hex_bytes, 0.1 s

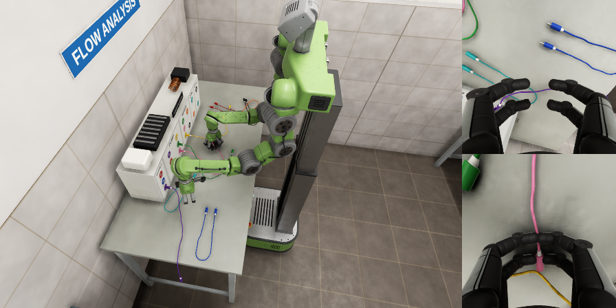R -104 1282 1093, 0 100 1, -85 0 -52, 0, tips 19 -6 131, 18 4 131, -18 11 129, -18 -10 129. L -202 1145 657, 0 100 1, 21 1 -98, 26, tips 18 21 130, 18 -21 131, -18 -21 131, -18 21 130. Base. Camera 1284, 0 78 63, 100 0 0

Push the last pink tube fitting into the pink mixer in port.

88B7F872E804801790FFF800800800800800800800800800800800800800800800800800800CC0800800800800800800800800800800800800800800800
